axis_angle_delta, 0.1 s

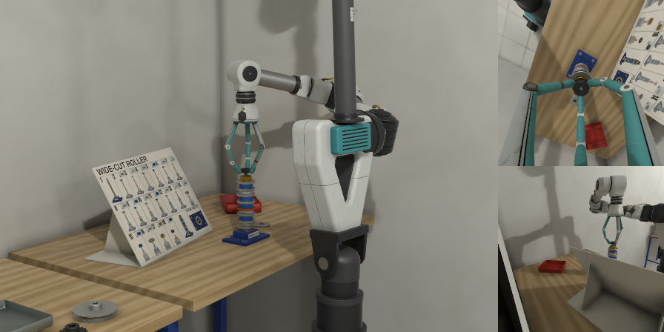R 446 -116 221, 0 0 -100, 99 12 0, 28, tips 0 -20 199, 18 10 199, -18 10 200. Base. Camera -1041 1406 606, 69 -71 -17, -72 -70 0

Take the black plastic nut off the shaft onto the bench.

position: 0.0 0.0 0.0; rotation: 0.00 0.00 1.00 32.2; gripper: 1.3; thumb: 0.0 1.1 -0.3; index: -1.6 -1.0 -0.6; middle: 1.8 -0.8 -0.6
base: 0.0 0.0 0.0
